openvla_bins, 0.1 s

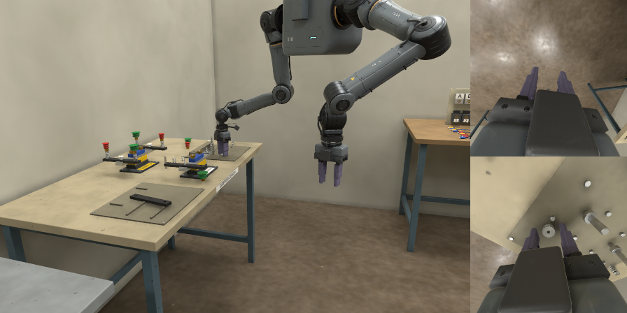R -66 -22 1949, 3 96 28, -55 -21 81, 43. L 312 79 1157, 2 96 28, -77 -16 62, 41. Base. Camera 544, -3 -96 -28

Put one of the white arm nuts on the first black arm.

128 130 129 128 128 128 118 128 128 128 128 128 128 112 128 128 128
